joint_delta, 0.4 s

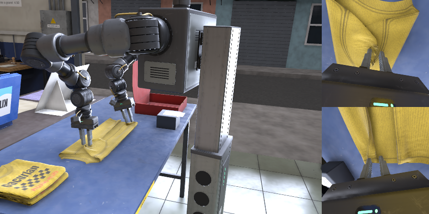R joints 80 23 -121 90 -66 7 -123, 422 -233 827, -33 -6 -94, 93 16 -33, 22. L joints 82 13 -123 101 -57 -10 95, 423 122 829, -6 -1 -100, 99 16 -6, 22. Torso joints 825. Base. Camera -332 968 1331, 40 -87 -28, -90 -43 4

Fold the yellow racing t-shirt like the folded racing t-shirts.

R501552509604569317539500 L503490484521496369532500 B500500500
